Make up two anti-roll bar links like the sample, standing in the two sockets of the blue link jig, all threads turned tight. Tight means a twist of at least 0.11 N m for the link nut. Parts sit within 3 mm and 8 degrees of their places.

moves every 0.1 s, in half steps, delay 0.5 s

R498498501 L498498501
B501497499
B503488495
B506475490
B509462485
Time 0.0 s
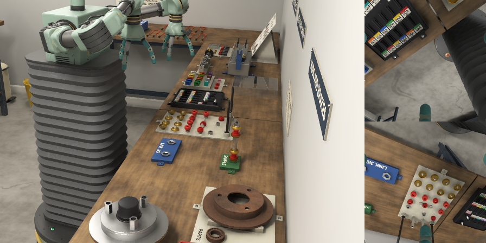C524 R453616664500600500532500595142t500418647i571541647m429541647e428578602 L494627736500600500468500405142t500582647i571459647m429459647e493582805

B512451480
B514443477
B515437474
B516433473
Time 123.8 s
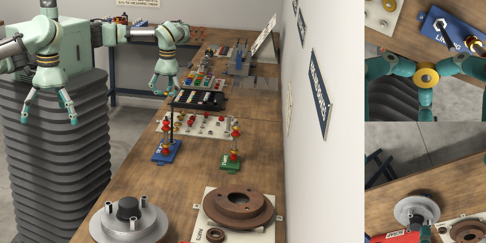C524 R409620535500600500588500547142t500418647i571541647m429541647e345586519 L488642640500600501570500429028t500523631i518490631m481489630e497596708

L500500468
hold
hold
Lt500490494i486509491
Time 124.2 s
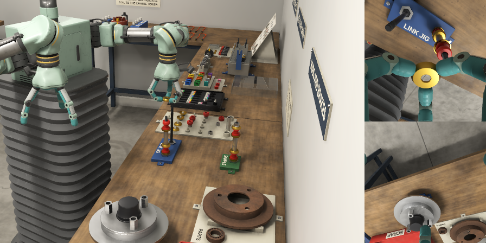C524 R409621534500600500588500547142t500418647i571541647m429541647e345586519 L488639613499600501577501436028t500523631i518490631m481489630e495593684

hold
L500500502
L500512502
L498526504
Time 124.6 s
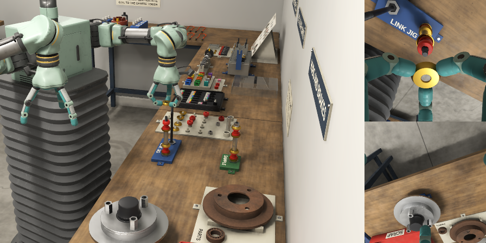C524 R409621535500600500588500547142t500418647i571541647m429541647e345585519 L489639607500600501578500437028t500523631i518490631m481489630e493592676

L498544506
L498550506
L498548504e500544500
L498534504
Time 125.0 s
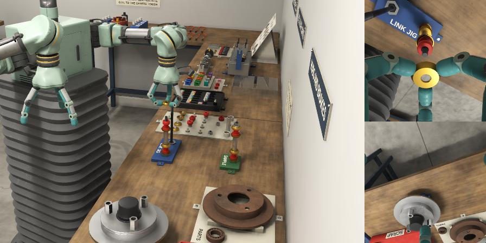C524 R409621535500600500588500547142t500418647i571541647m429541647e345585519 L489640607500600500578500437028t500523631i519490631m481489630e493593676

L498528504
L500522504
L500530504m513509492
L498532502
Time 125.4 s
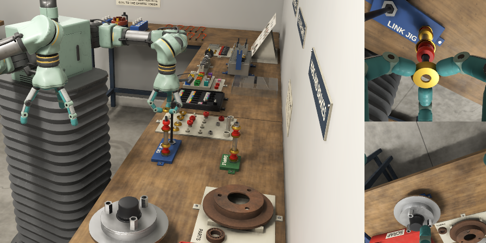C524 R409621535500600500588500547142t500418647i571541647m429541647e345585519 L489647607500600500578500437028t500523631i519490631m481489630e493597676

L498524502
hold
hold
hold
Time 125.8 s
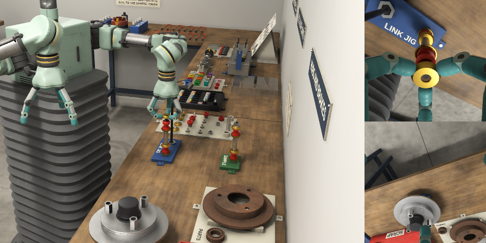C524 R409621535500600500588500547142t500418647i571541647m429541647e345586519 L488653607500600500578500437028t500523631i519490631m481489630e493602677

Lt500492496i489506494m511506494
Lt500497498i496502498m504502498
Lt500501500i501500500m499500500
Lt500502500i502499500m498499500
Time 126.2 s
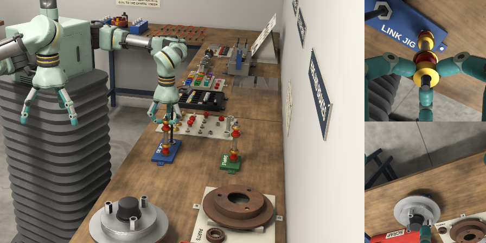C524 R409621535500600500588500547142t500418647i571541647m429541647e345586519 L488657607500600500578500437028t500523631i518490631m480490631e493605677

Lt500503500i502499500m498499500
Lt500503500i502499500m498499500
hold
Lt500502500i503498500m498499500
Lt500501501m498498501
Lt500501501i502498501
